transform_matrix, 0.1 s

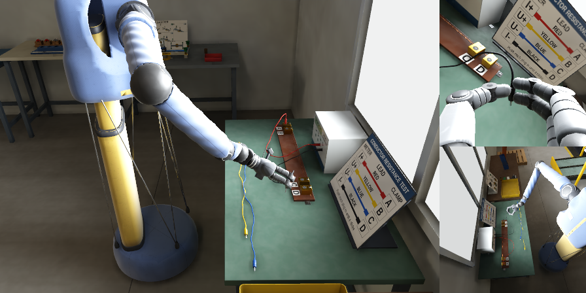R 610 -670 142, 78 -13 -61, 21 -86 46, 3, tips 0 -15 160, 15 9 160, -15 12 161. Base. Camera 100 -1806 1066, 16 84 -52, 98 -21 -3
matrix: 0.586 0.214 0.781 0.610 0.492 -0.860 -0.133 -0.670 0.643 0.463 -0.610 0.142; gripper: 0.003; thumb: 0.000 -0.015 0.160; index: 0.015 0.009 0.160; middle: -0.015 0.012 0.161
base: 0.000 0.000 0.000

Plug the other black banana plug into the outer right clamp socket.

matrix: 0.465 0.043 0.884 0.639 0.336 -0.933 -0.132 -0.643 0.819 0.359 -0.448 0.140; gripper: 0.000; thumb: 0.000 -0.001 0.151; index: 0.015 -0.001 0.154; middle: -0.015 -0.001 0.154
